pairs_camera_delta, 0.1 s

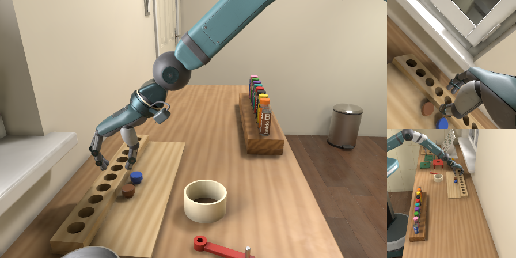R -168 75 630, -6 92 39, -100 -6 -1, 37, tips 16 21 124, 24 72 125, 7 73 125. Base. Camera 394, -1 -92 -39

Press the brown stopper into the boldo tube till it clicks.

position x=-10 y=+18 z=-8 rotation rx=+0.1 ry=-1.6 rz=+1.0 grip=-1 thumb thumb_x=+0 thumb_y=+0 thumb_z=+0 index index_x=+0 index_y=+0 index_z=+0 middle middle_x=+0 middle_y=+0 middle_z=+0 | base forward=+0 left=+0 turn_left=+0.0
